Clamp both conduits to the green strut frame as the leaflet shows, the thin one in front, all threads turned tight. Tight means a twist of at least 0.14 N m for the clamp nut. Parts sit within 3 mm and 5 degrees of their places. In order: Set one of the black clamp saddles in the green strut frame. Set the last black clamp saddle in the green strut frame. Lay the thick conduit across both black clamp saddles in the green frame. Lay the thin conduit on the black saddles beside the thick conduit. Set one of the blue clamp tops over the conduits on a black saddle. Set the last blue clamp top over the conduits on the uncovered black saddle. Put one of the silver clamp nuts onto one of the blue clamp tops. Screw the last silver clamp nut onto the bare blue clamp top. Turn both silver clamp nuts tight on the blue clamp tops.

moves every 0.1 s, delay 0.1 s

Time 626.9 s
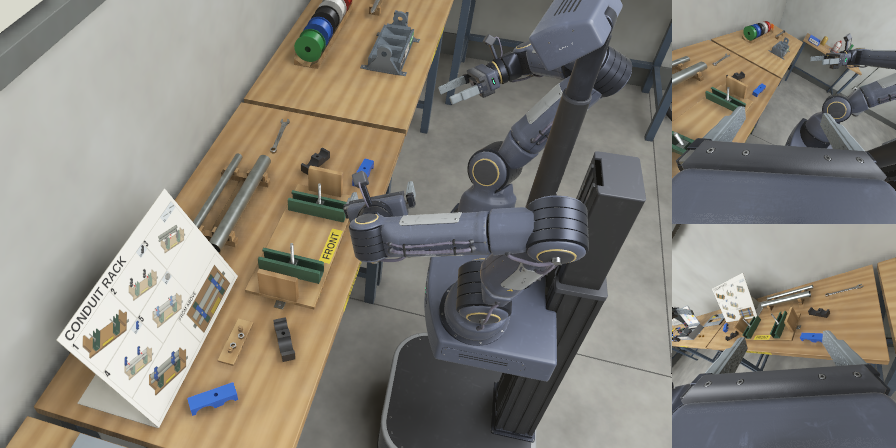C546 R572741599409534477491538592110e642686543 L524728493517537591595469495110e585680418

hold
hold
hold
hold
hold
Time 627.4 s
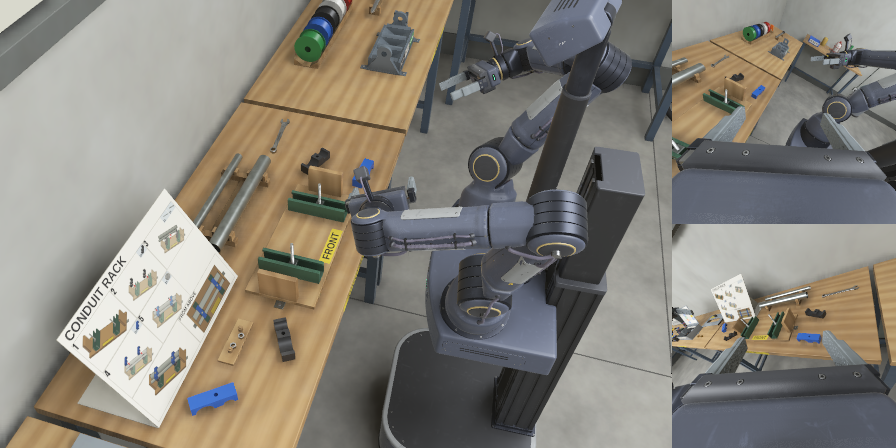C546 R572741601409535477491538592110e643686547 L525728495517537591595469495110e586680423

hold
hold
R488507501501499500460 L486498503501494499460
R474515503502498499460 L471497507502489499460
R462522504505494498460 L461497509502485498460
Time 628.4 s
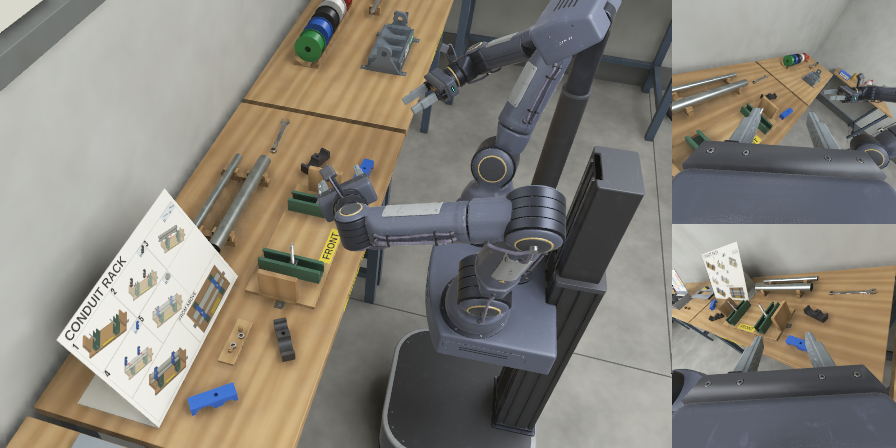C546 R547756604418545465473525593060e627680571 L499726501487532594589462526061e578679424

R452529505511484497500 L455498498504481495500
R454528505510484498500 L459500497504482495500
R454528504510484498500 L462501495504482495500
R455528504509484499500 L464501494503483495500
R455528504508483499500 L465501492503483494500
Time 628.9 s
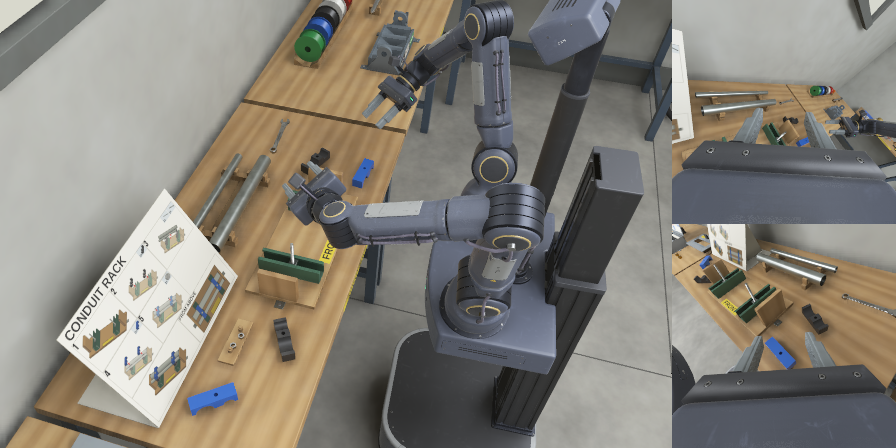C546 R522772607433557452448510585060e588682584 L477726500460529587572452549060e570679425

R455528504508483499500 L465503491504483494500
R454527504508483499500 L465505489505482493500
R457526504507484500500 L467507487504482493500
R462523504505488500500 L470507486503483493500
R468519504503493500500 L472508486503483493500
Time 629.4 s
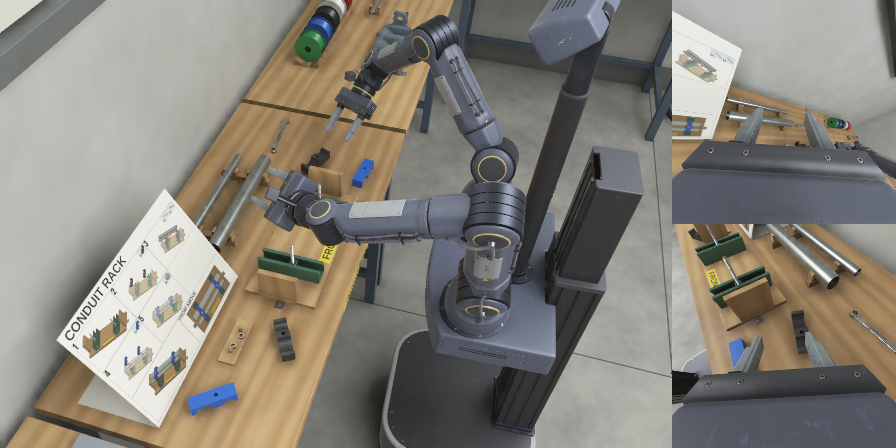C546 R499786610451565442424501565060e559696591 L459728495438530573548440565060e563679427

R477512503 L473510485504483492500
R486507502 L474512484504483492500
R494502501500500501500 L477513483504483492500
L480513483504483492500
L481514483503484492500
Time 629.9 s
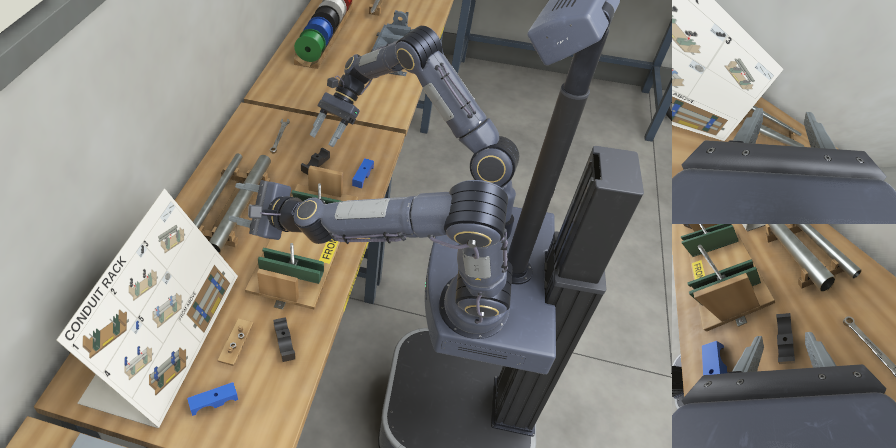C546 R489791611453565441422500562060e550705594 L445735488424536554517431570060e556680428

L483515483503484492500
L485518482503484491500
L486519481503483491500
L488520481503483491500
L491520482503484491500
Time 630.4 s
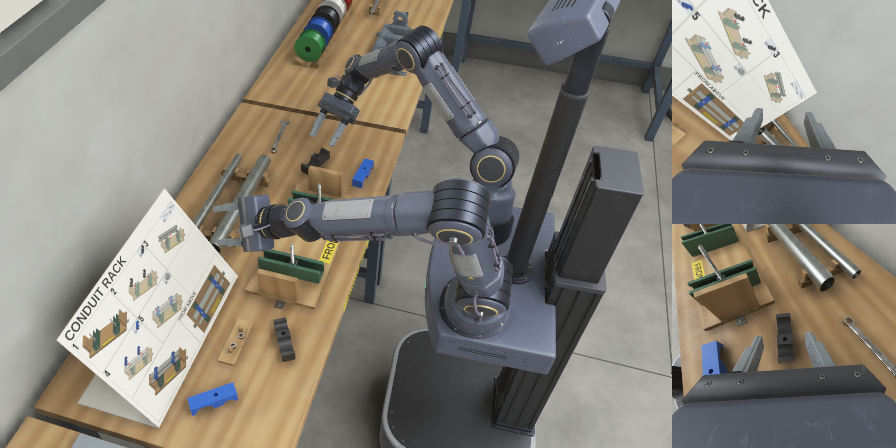C546 R489791611453565441422500562060e550705594 L436744479417546533486427567060e549682431

L494520483503485491500
L496521483502484490500
L499521484502484490500
L501522485502485490500
L503523484502484490500
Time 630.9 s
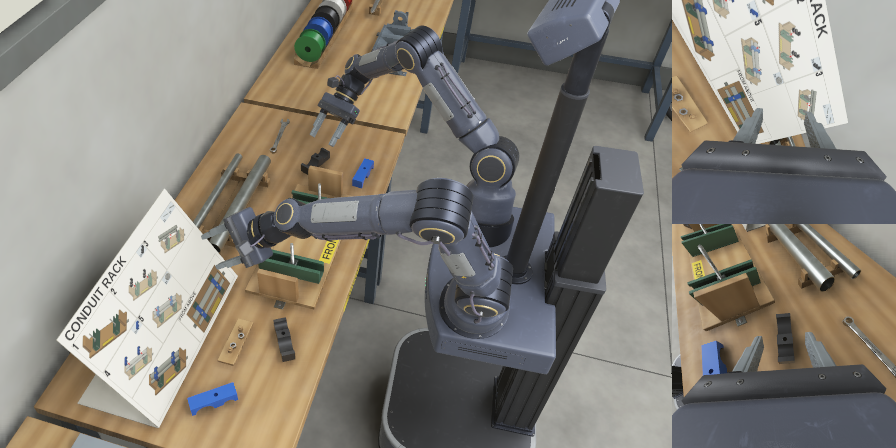C546 R489791611453565441422500562060e551705594 L433755471420559512455429555060e543684433

L504525484502484489500
L507524485501484489500
L509523486501485489500
L512522488501485489500
L513522488501485489500
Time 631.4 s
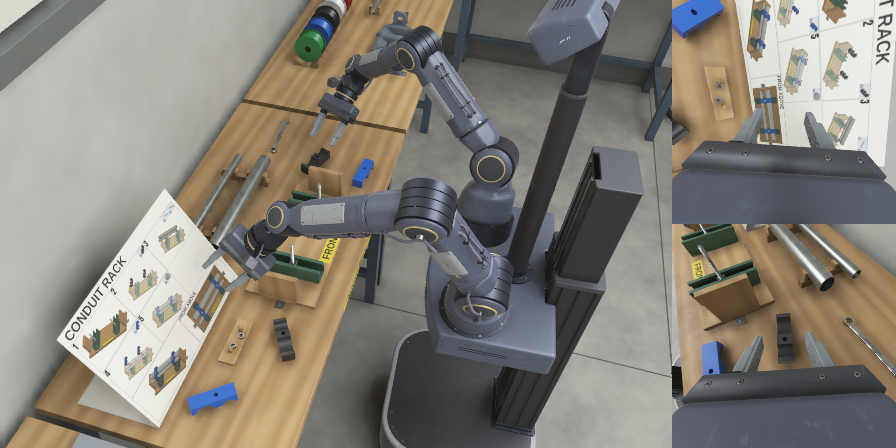C546 R489791611453565441422500562060e551705594 L435768463433574493430440537060e537686436

L515522489500485489500
L517522490500486488500
L519520492500486488500
L521520492499485487500
L522519493499486487500
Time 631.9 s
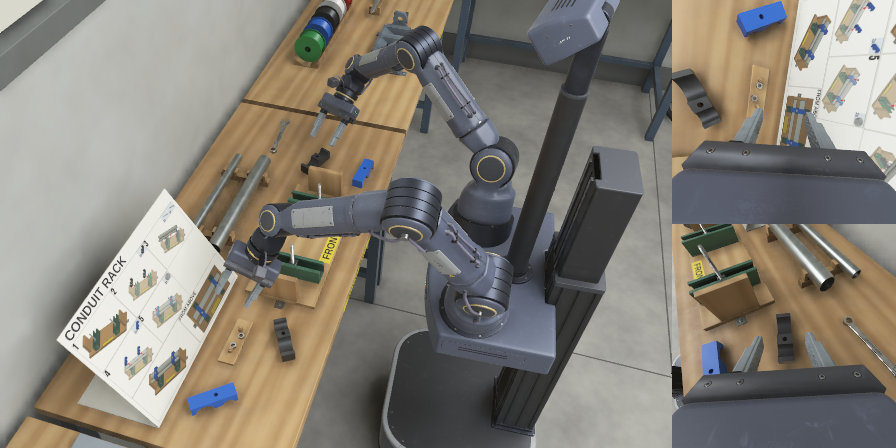C546 R489791611453565441422500562060e551705594 L444779458454586478411456516060e531689439

L524518494499486487500
L526516495498486487500
L527515497497487487500
L528514498497487486500
L528511498498487487500
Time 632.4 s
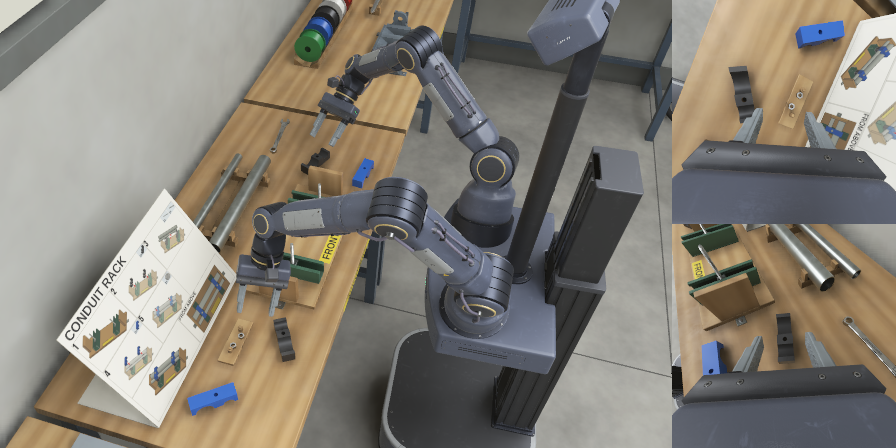C546 R489791611453565441422500562060e551705594 L456788456482592466402479494060e526692443

L527508499498488487500
L525506500497490488500
L520505501497493490500
L515503501498495493500
L509501500499497496500
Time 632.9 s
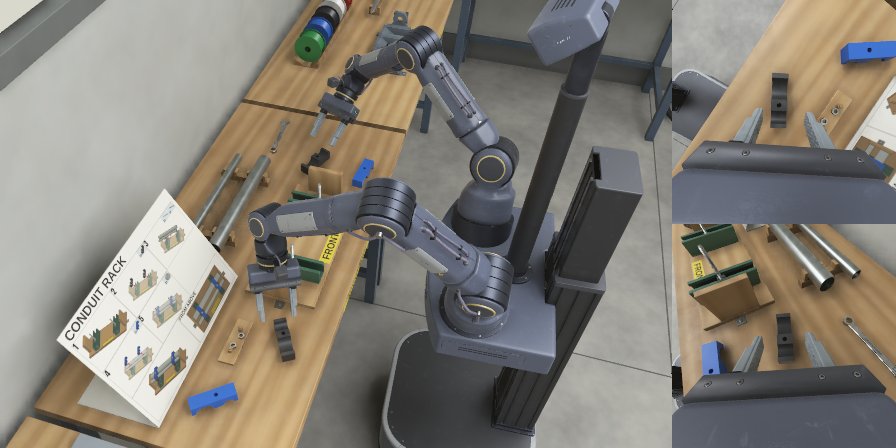C546 R489791611453565441422500562060e551705594 L468792456507592461403498477060e521695446

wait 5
R501499499 L501499499
hold
R502498499
L501500499
R501499499
R500501499
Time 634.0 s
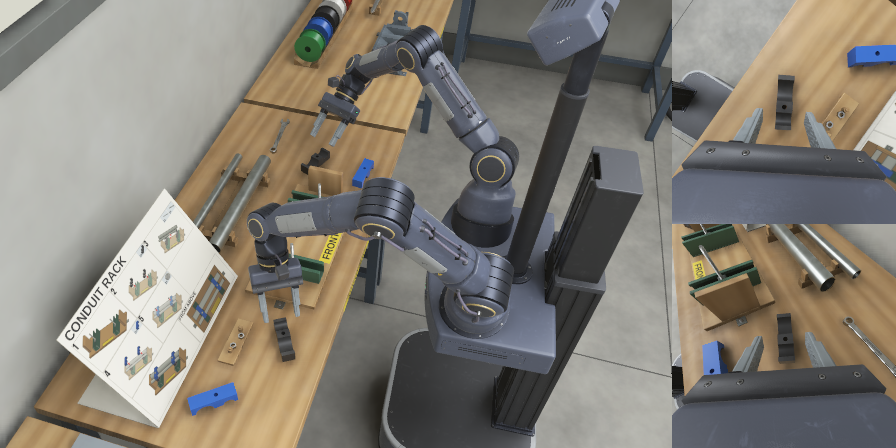C546 R490791611453565441422500562060e551704594 L469792456510591460403500476060e521696446

R498508495
R495517492e489509498
R493523490e486513498
R493524490
R495522491 L501499499
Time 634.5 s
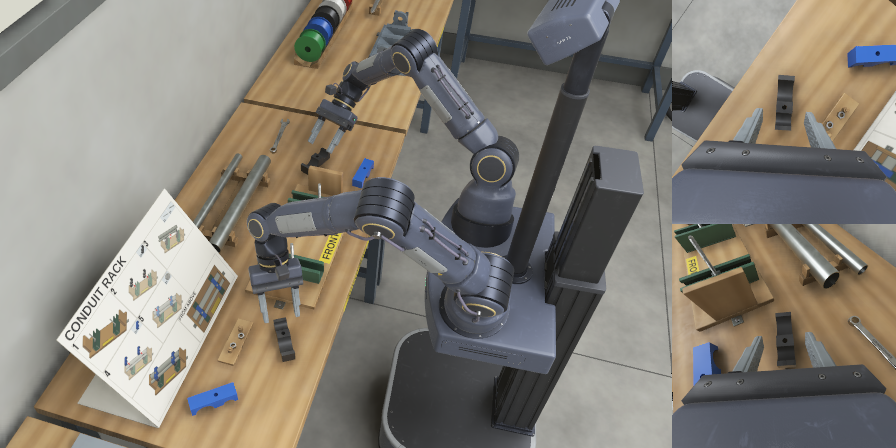C546 R488797609453565441422500562060e547708593 L469793455510591460403500476060e521696446

R496518492
R497512494
R499508496
hold
R501501499
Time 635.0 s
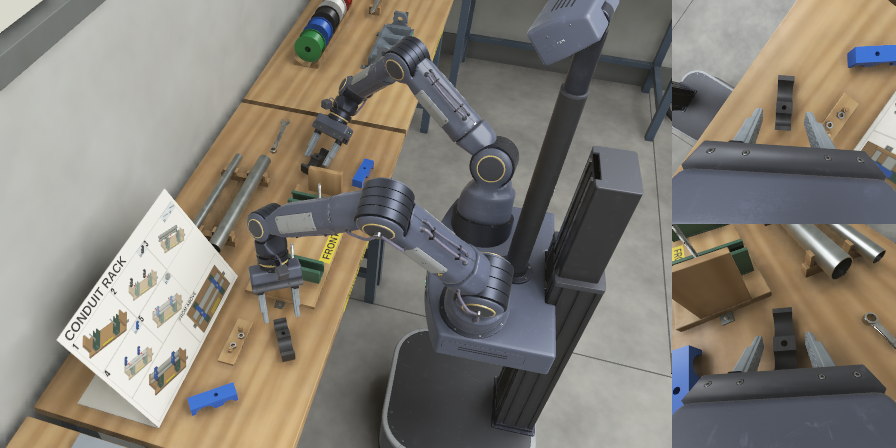C546 R485806605453565441422500562060e544712594 L469793455510591460403500476060e521696446

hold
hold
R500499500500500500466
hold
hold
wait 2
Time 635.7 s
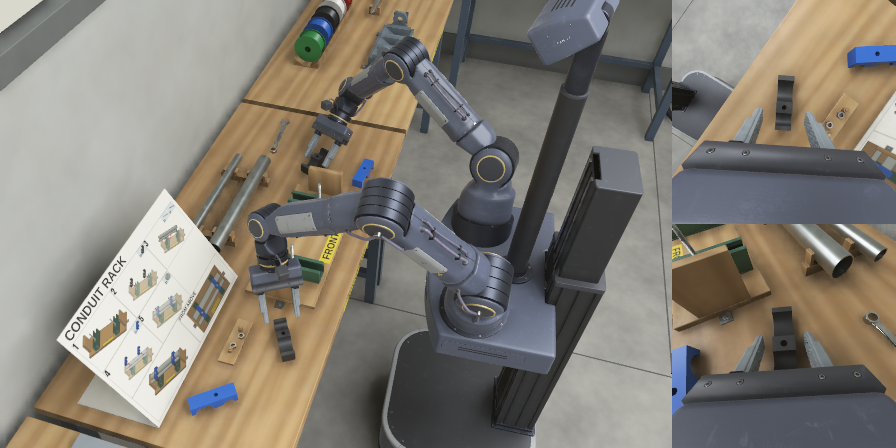C546 R485806605453565441422500562050e544713594 L469793455510591460403500476060e521696446

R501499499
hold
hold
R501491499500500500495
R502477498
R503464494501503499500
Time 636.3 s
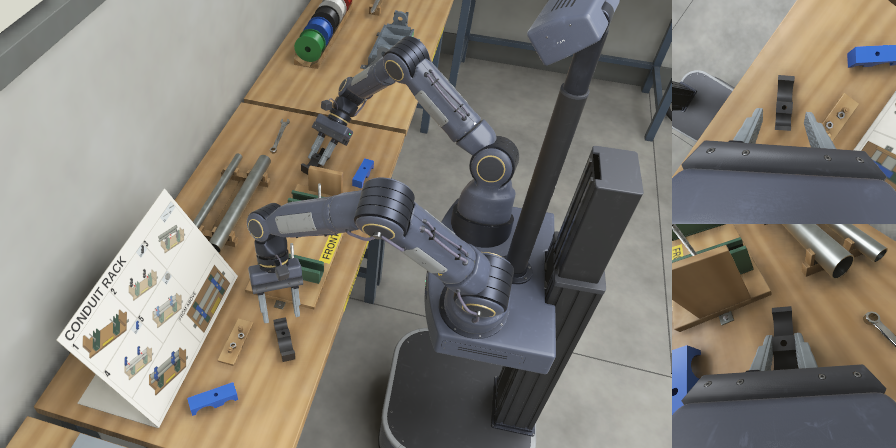C546 R485806605453565441422500562030e544712594 L469793455510591460403500476060e521696446

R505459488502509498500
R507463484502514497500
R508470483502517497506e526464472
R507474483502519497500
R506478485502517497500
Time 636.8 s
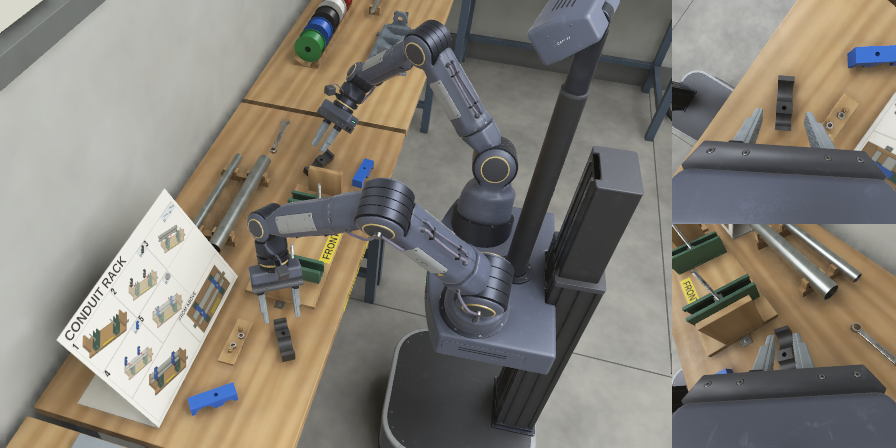C546 R487788600446569451434501575025e555694583 L470792455510591460403500476060e521696446

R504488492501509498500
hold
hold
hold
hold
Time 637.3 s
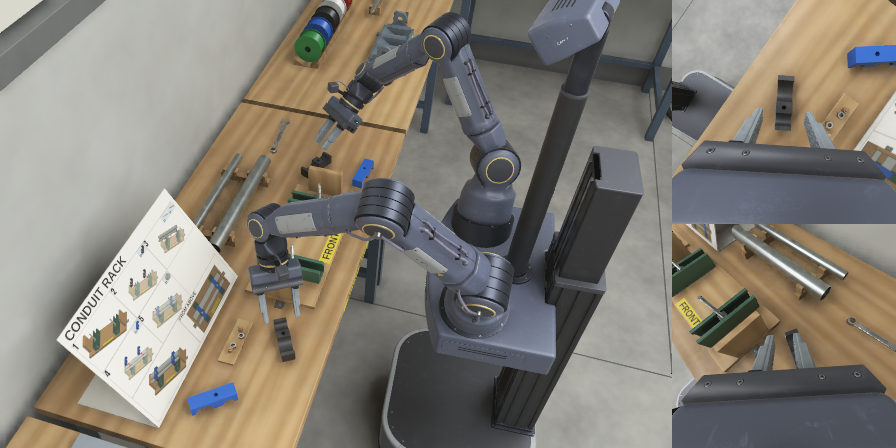C546 R489783596441571461446501584026e563687577 L469793455510591460403500476060e521696446

R508492503500496501534
R514485507499491501500
R518480510498487502500
R519479510498484503500
R519479509498484503500
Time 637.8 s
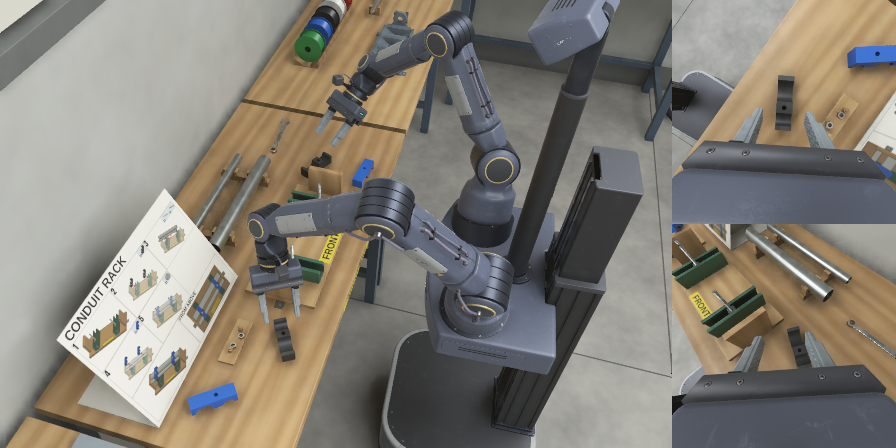C546 R493778598445570454437501578060e565687579 L469792455510591460403500476060e521696446

R517481508498486503500
R514485507499490503500
R510489505499494502500
R506493502
R503497501
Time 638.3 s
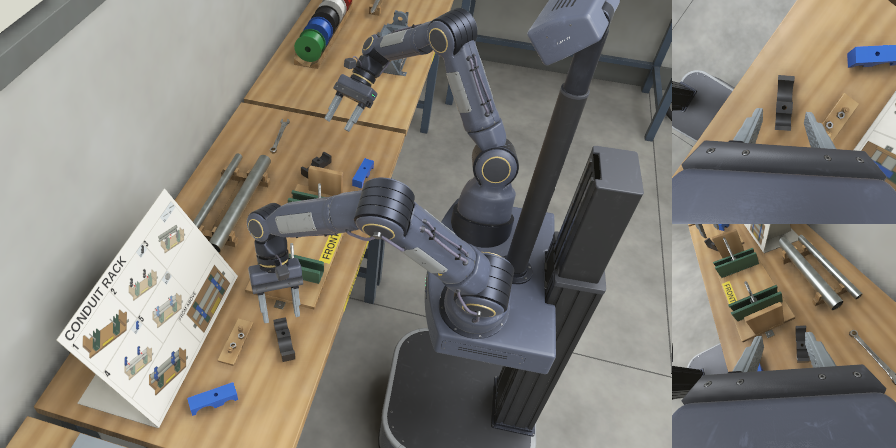C546 R501769602452566442422500563060e567688584 L469793455510591460403500476060e521696446

hold
hold
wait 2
R500500499
R500502498499499499500
R501503498498500499500e501503508
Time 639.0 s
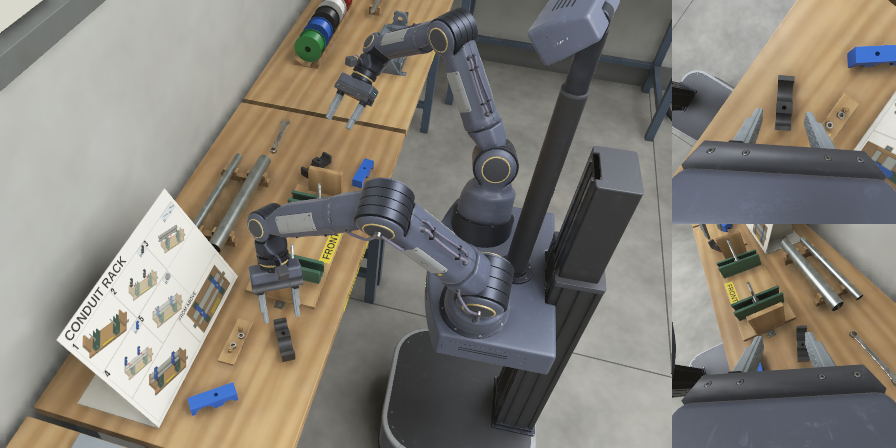C546 R501769603453566441422500563060e568688584 L469793455510591460403500476060e521696446

R501504498497500499500e506503512
R501503498497501499500e509503514
R500504498497500499500e508504515
R499502498497501499500e510504516
R499500498497501500500e512505517
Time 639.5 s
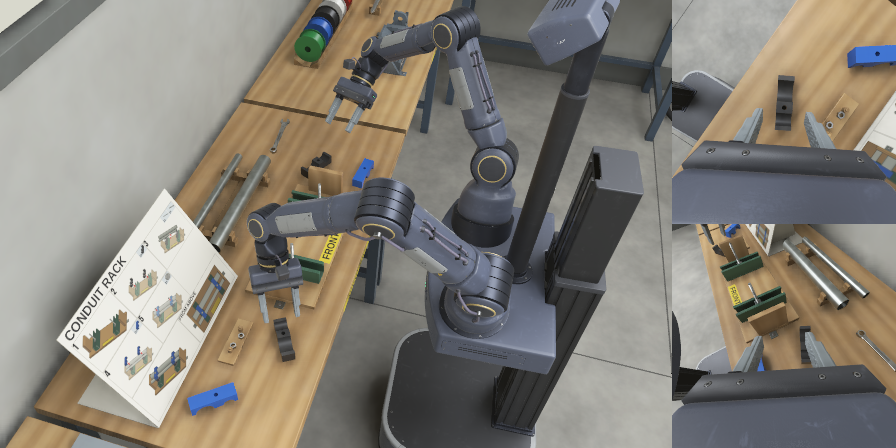C546 R501772602454563438422505562060e570689590 L469792455510591460403500476060e521696446

R499498499498501501500e515505516
R498496500498501501500e516505516
R498493500499501501500e516504515
R498491501499502502500e517503514
R498489502500502503500e518503512
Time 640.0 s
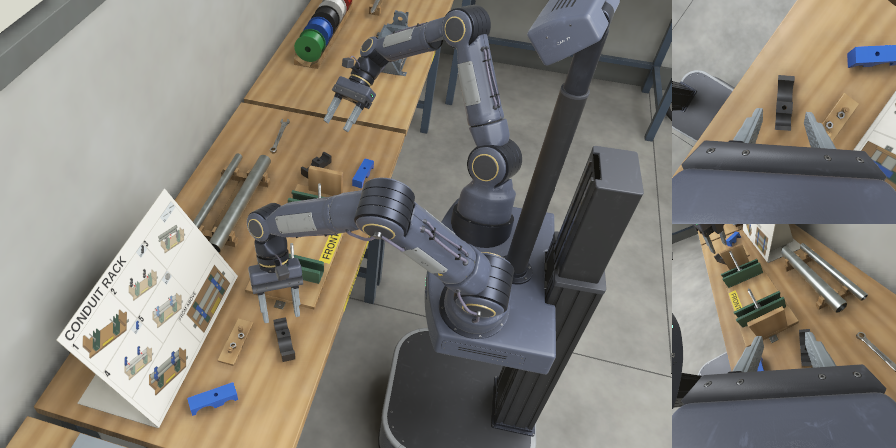C546 R499770602452561436423506564060e578691598 L469792455510591460403500476060e521696446

R498488502501502503500e516503510
R497487502501502503500e515502508
R498487502501502502500e513502507
R499489502501501502500e511502506
R499491502501501502500e508501504
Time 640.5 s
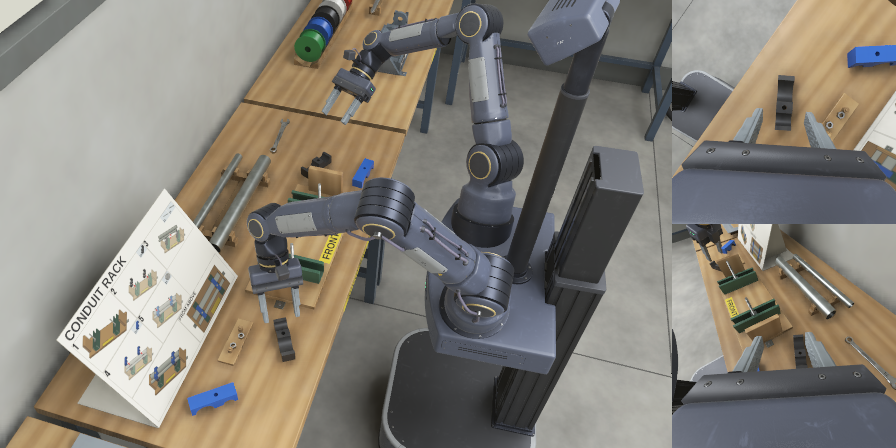C546 R498764603447559439425502567060e587692602 L469792455510591460403500476060e521696446

R500493501501501502500e506501503
R500495500
hold
hold
hold
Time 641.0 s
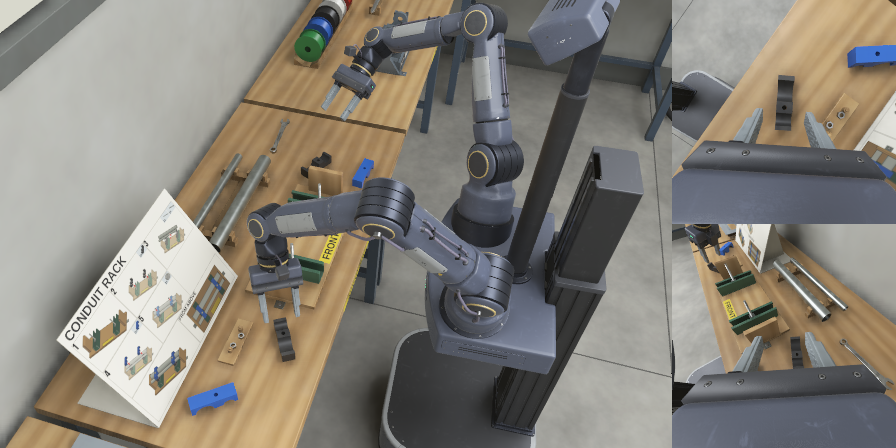C546 R497762604446559440426500567060e590692603 L469793455510591460403500476060e521696446

R498513500
R494528501
R491542503
R490546503
R490546502
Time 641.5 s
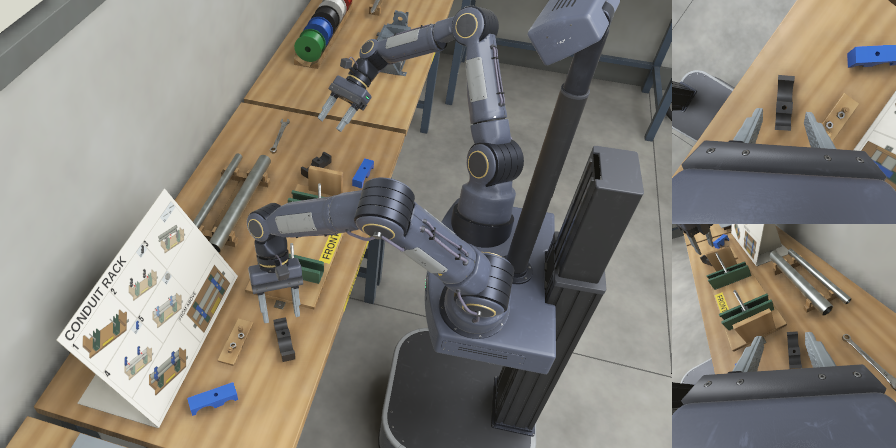C546 R494775605446559440426500567060e586697608 L469793455510591460403500476060e521696446

R491539502
R494530502
R496520501
R499509500
hold
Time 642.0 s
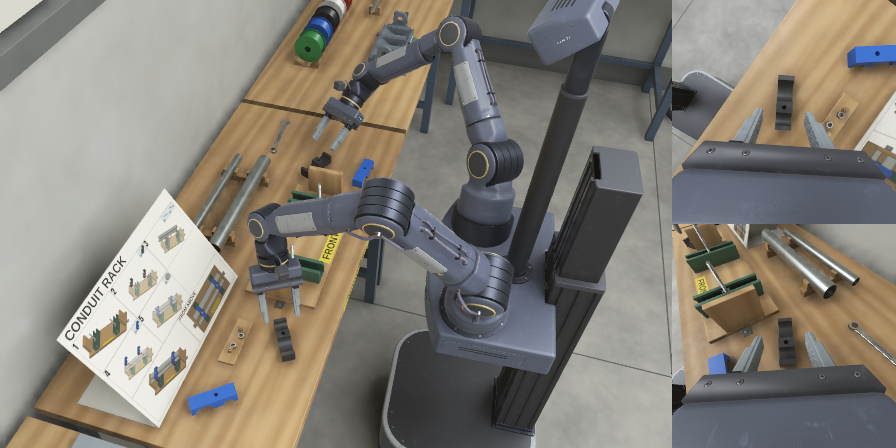C546 R491791606446559440426500567060e579708615 L469792455510591460403500476060e521696446

hold
hold
R497508496
R494518493
R492524490
R492523491
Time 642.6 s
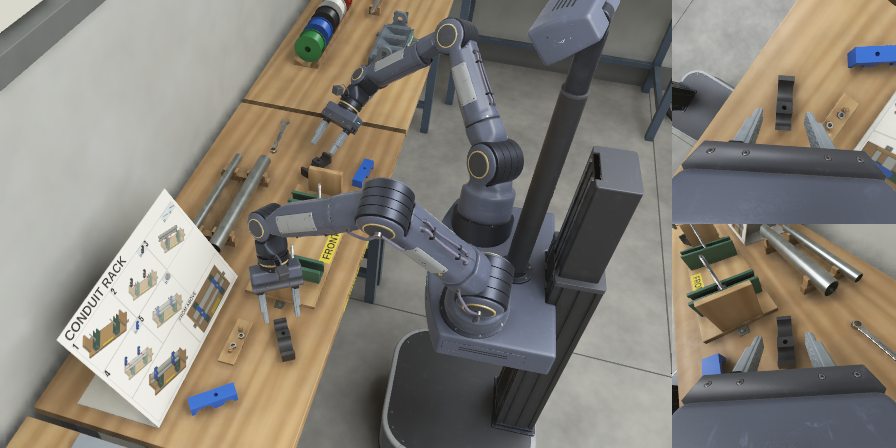C546 R489795605446559440426500567060e577710617 L469792455510591460403500476060e521696446

R493521491
R495517493
R497513494
R498508496
R499504498
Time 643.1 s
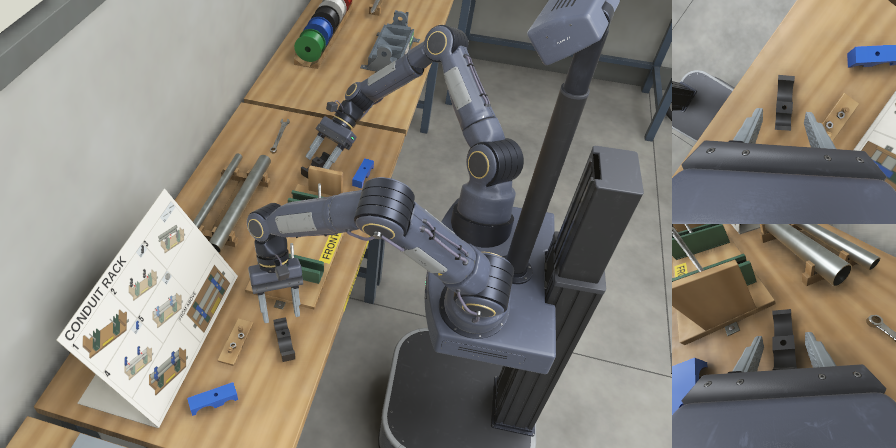C546 R486806601446559440426500567060e572717619 L469793455510591460403500476060e521696446

R500501499
Re502502502
hold
hold
R501499499500500500466
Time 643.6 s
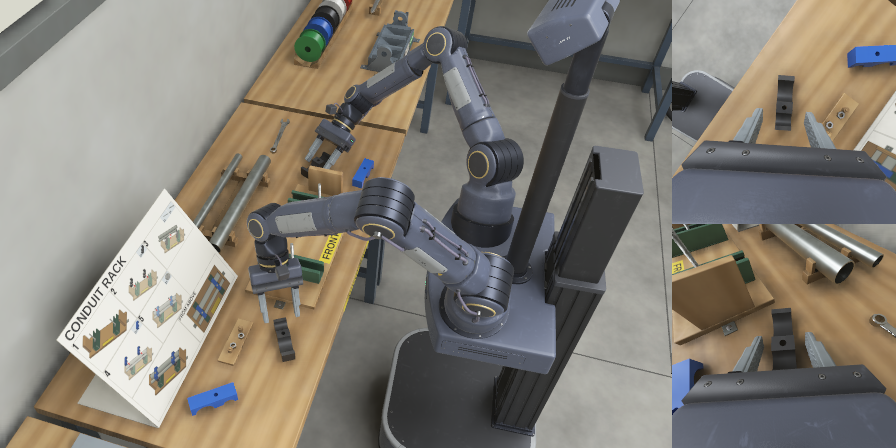C546 R485807601446559440426500567060e572718620 L469792455510591460403500476060e521696446

hold
hold
hold
hold
hold
R500496499
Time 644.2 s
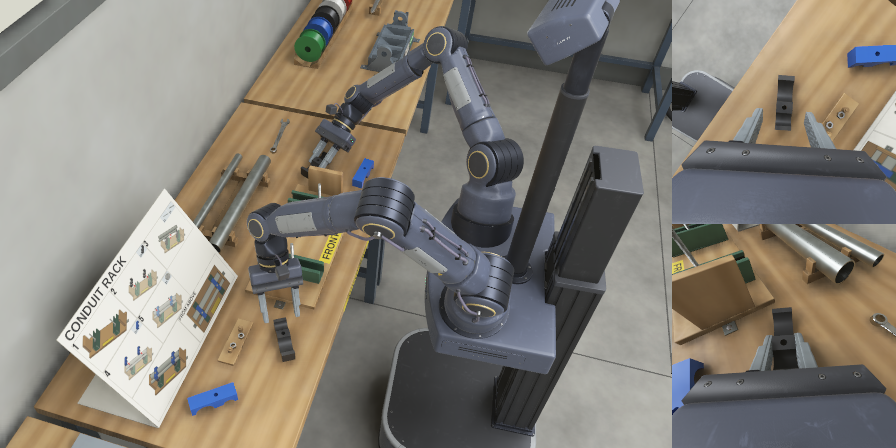C546 R485807601446559440426500567030e572718620 L469792455510591460403500476060e521696446

R501485499
R502471497500501500494
R503460493501505499500
R505457489502510498500
R506460488502515497500
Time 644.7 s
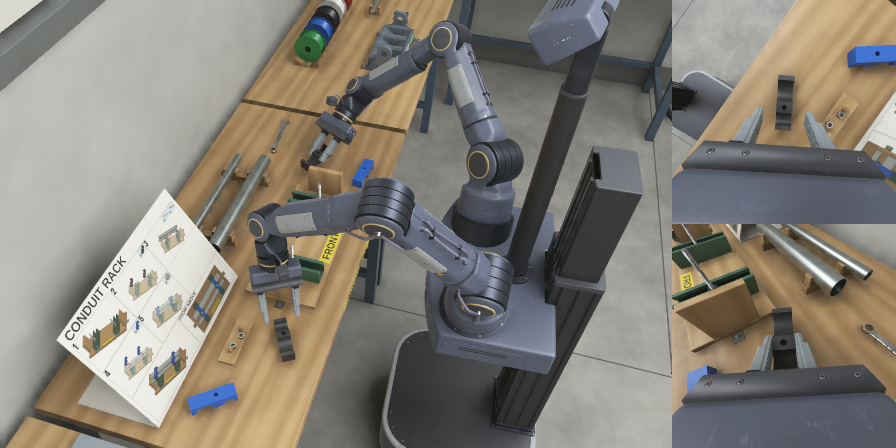C546 R486797600444559442428500569030e575711616 L469792455510591460403500476060e521696446

R506467488502517497500
R505471488501518497500
R505472488501518498500
R507472487501519499500
R509474485502519499500
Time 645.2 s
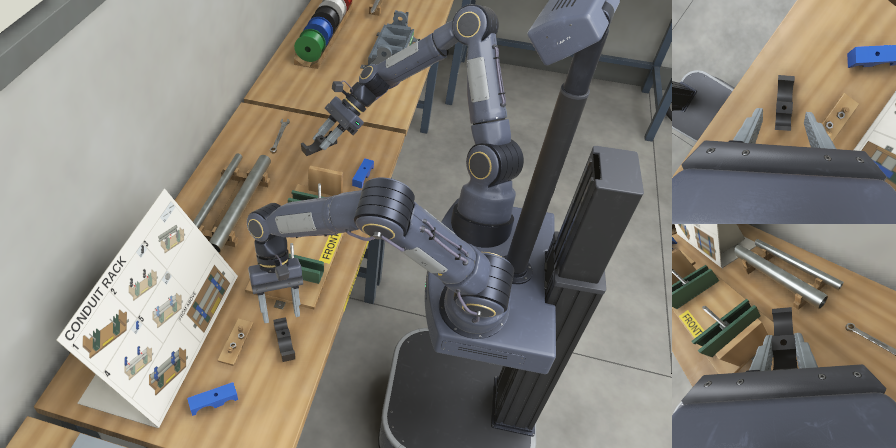C546 R488780594433564462452501588030e586692602 L469793455510591460403500476060e521696446

R510477481501518499500
R511480479501519500500
R512487477501519501500
R513492474500519501500
R514498473500518502500
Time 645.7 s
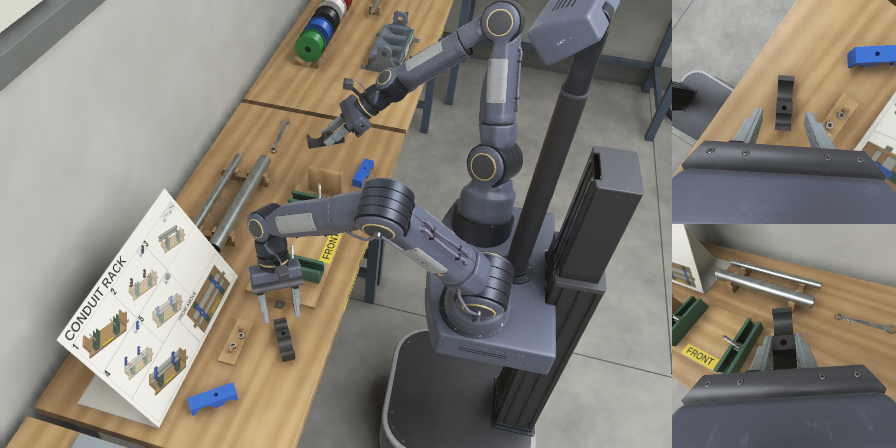C546 R493769585425565488484499599030e598682587 L469793455510591460403500476060e521696446

R514501474500519503500
R515504475500519503500
R515505474500518503500
R514506475501515503500
R514508476501512503500
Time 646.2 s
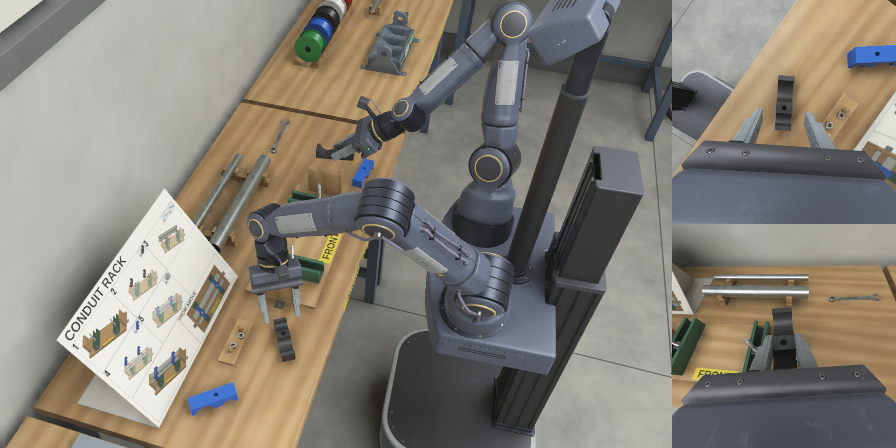C546 R499770571422562514517500599030e598680584 L469793455510591460403500476060e521696446

R511507480500508502500
R508504486
R504502493500501501500
hold
hold
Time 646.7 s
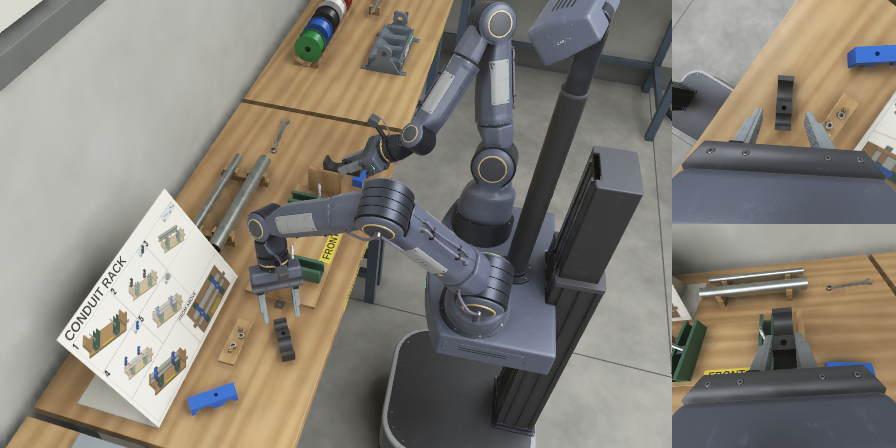C546 R504773562423559524529500596030e589682585 L469793455510591460403500476060e521696446

R501499500
hold
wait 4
R489501495 L501509497
R476502490 L501518494500499500500
R468503486 L501524493
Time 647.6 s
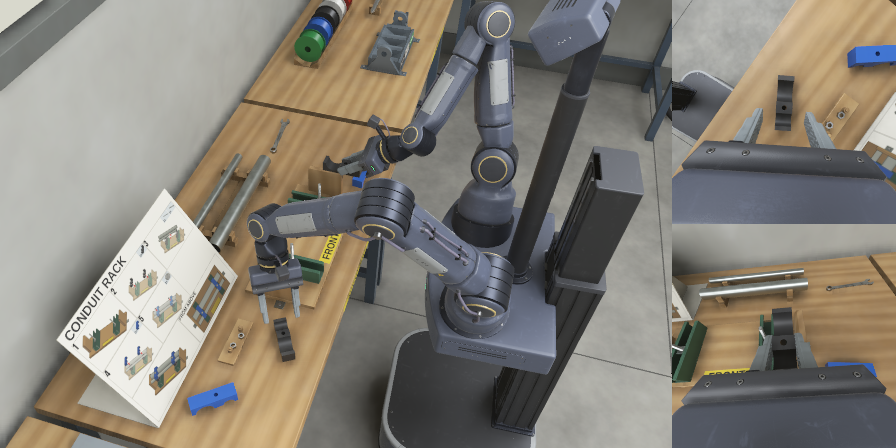C546 R502773561422559523529500596030e586682585 L470794455510591460403500476060e520696446

R468503486 L502524493
R475503488 L503521495
R483503492 L503517496501500501500
R490504495 L502512497
R496506498 L501508498
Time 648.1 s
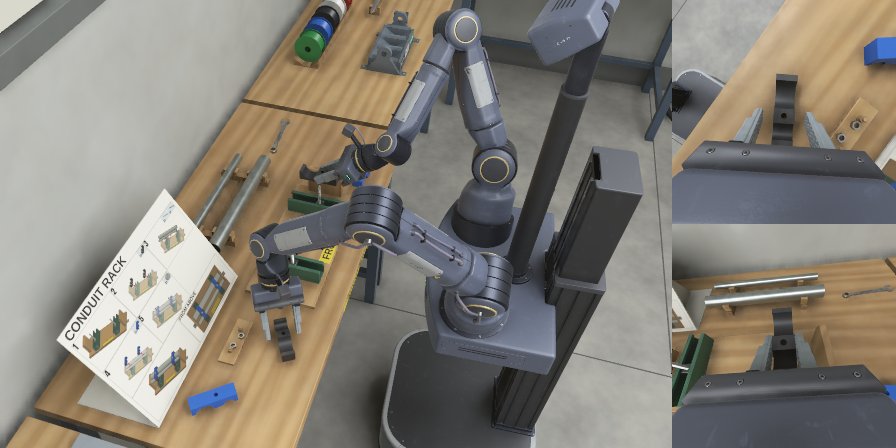C546 R488775556423559524529500596030e570688586 L470805452510591461403500475060e516700446

R499506500
R501507500 L501501500
R501506500
R502506500
hold
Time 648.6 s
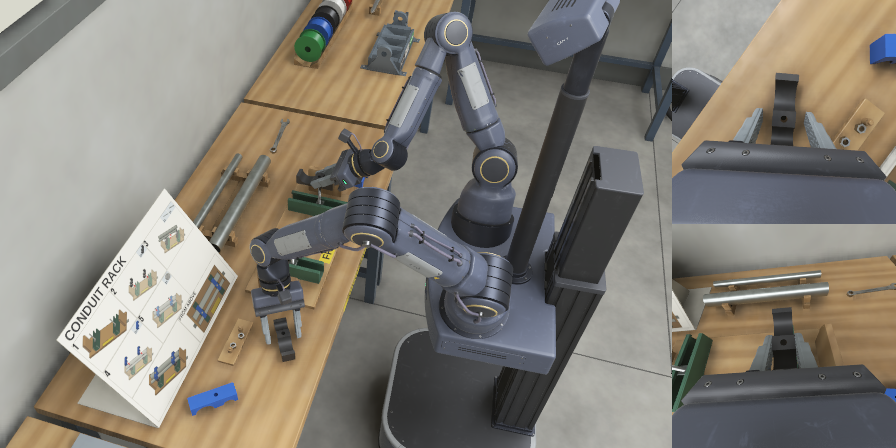C546 R486779555423559523529500596030e565690586 L470808451510592461403500475060e515701446

R501501500
hold
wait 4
L501499501
hold
hold
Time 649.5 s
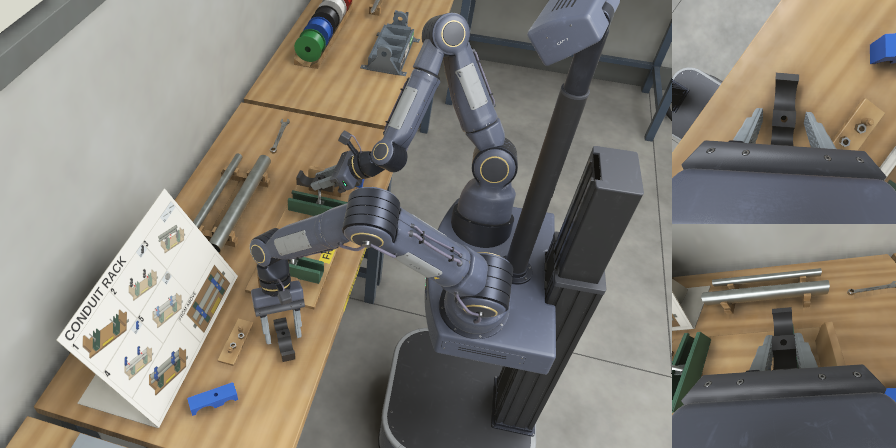C546 R486780555423559524529500596030e564690586 L470808452510592461403500475060e515701446

hold
R501510500
R501522500
R501529500e472522506
R501528500
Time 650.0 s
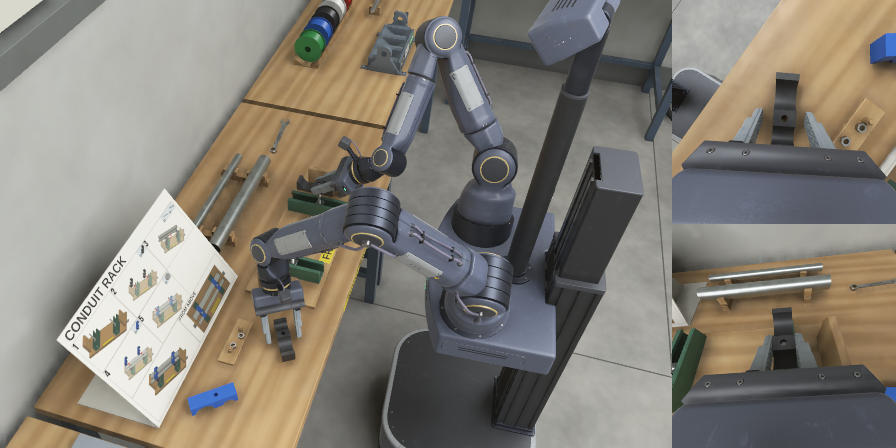C546 R486786555423559524529500596030e560693587 L470808452510592461403500475060e515701446

R502523500
R501515500
R501508500
R501502500
hold
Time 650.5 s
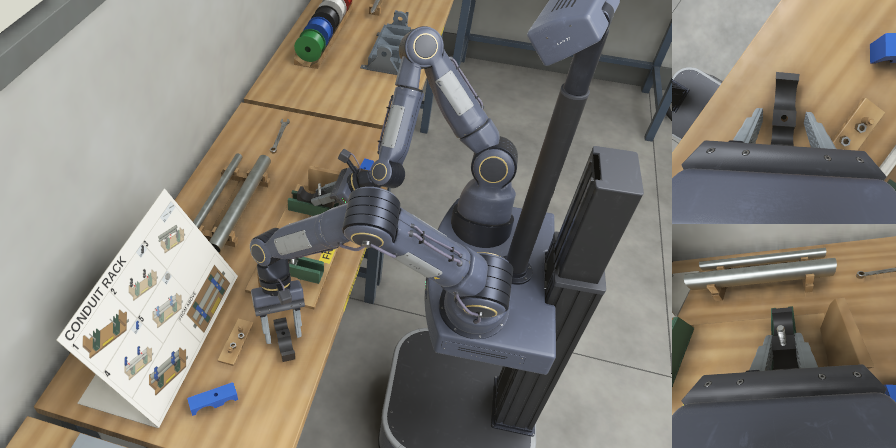C546 R486795555423559524529500596030e551701589 L470808452510592461403500475060e515701446

hold
R501500500500500500526 L501499500500500500466
hold
hold
hold
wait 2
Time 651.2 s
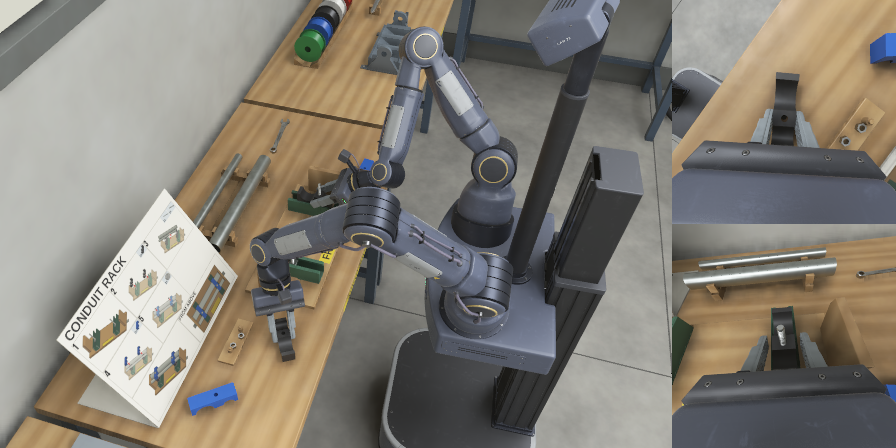C546 R486795555423559524529500596053e551701589 L470808452510591461403500475030e515701446

R505492499 L501491500
R510480497 L501476501500500500495
R514467496502498500500 L502466503501504500500
R513459497504497499500 L503467506503510499500
R508462499508494497500 L503475508505516498500
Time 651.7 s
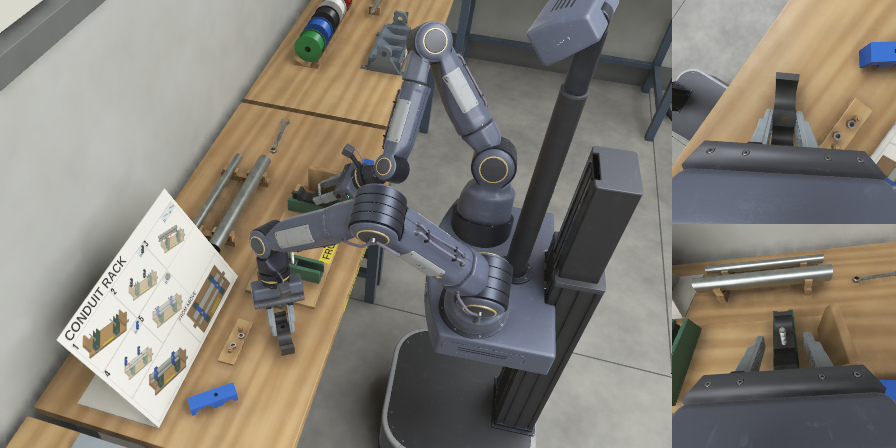C546 R489788554422559524528499596056e558695587 L470800452509592461403500477030e519698445

R501472501511491496500 L501482508506518497500
R495480503514489495500 L500486507506519498500
R492484505515489495500 L501488506505519498500
R491486506515488495500 L502488507505520499500
R490489506515488495500 L502487507505520499500
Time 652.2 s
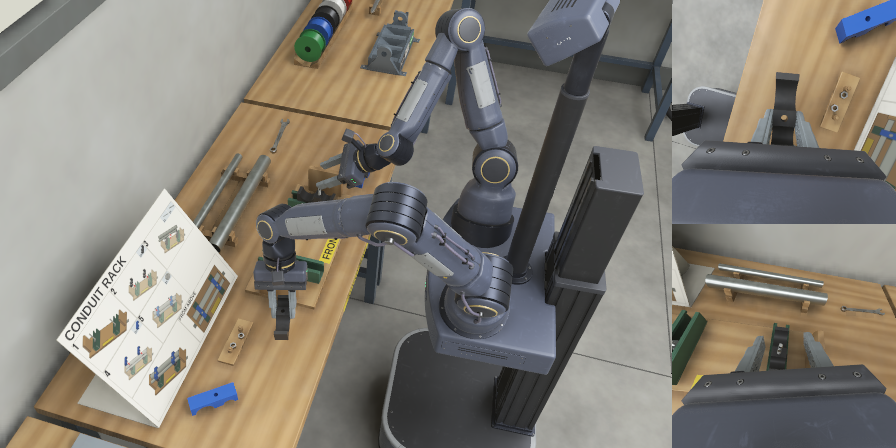C546 R489774555423560523513478597056e572686585 L471791456502595468400505508030e526693440

R488491507515488495500 L502487508505520499500
R488493507514489495500 L502488507504519499500
R487495508514489495500 L501488508504519500500
R486496507514488495500 L502488508503520501500
R486498508514488495500 L502488508503520501500
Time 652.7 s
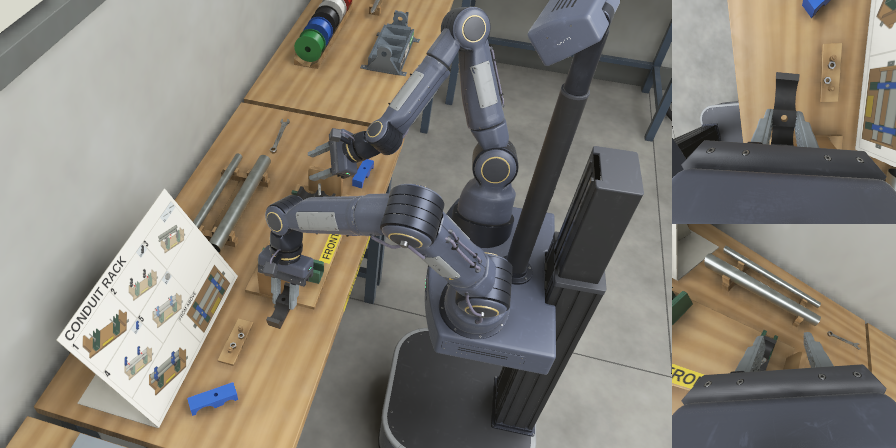C546 R483770559424561523490454588056e574685584 L471784460494597477410504543030e532689436

R487499508514488496500 L502488508503519501500
R486501508515488496500 L502489509503520501500
R486503507515488495500 L503489510502520502500
R487505507514488495500 L503490511502520502500
R487505507514488495500 L503491511501519502500
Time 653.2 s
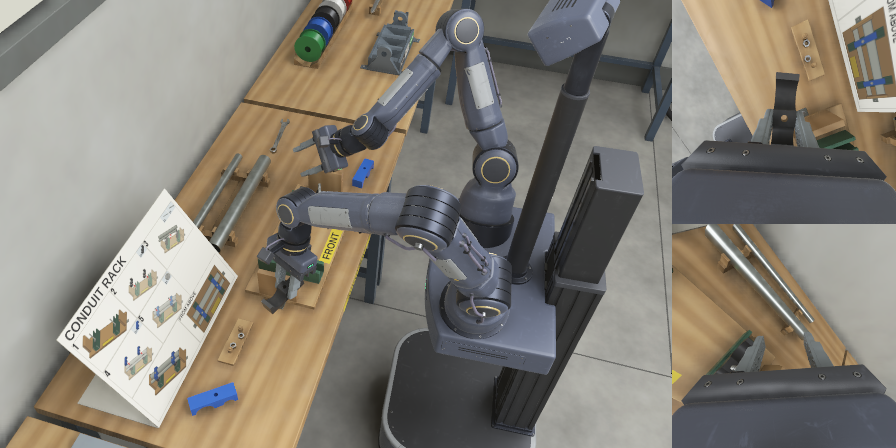C546 R475770563425562523467435569056e571686584 L472779464485598485431500572030e538687432

R488507507514488495500 L503492512501520502500
R489508506514488495500 L504493512501520503500
R490509506514488496500 L504495513501520503500
R490510506514488496500 L504497513500519504500
R490512505513489496500 L504498514500520504500
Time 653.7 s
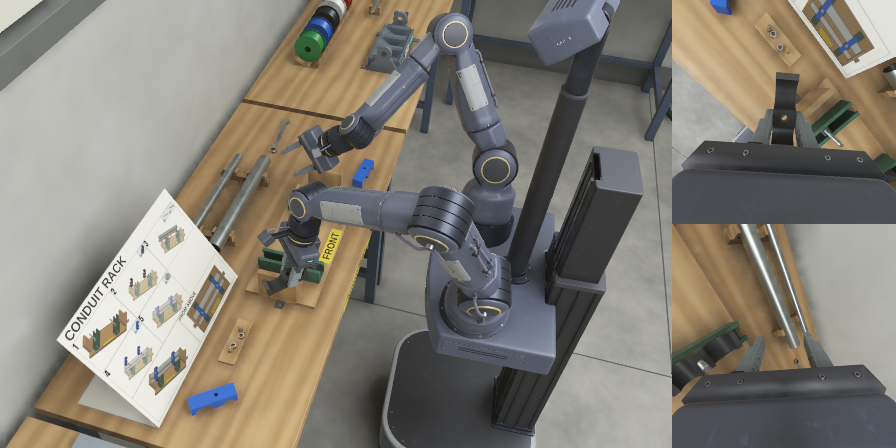C546 R468774566426564523448425542056e565689585 L473775471477597494460496592030e543685430

R490512505511490496500 L504498514500520504500
R491512505508492497500 L504499514499519504500
R492511505506495498500 L504499514499519505500
R495509504 L504499515499520506500
L504499514499519506500
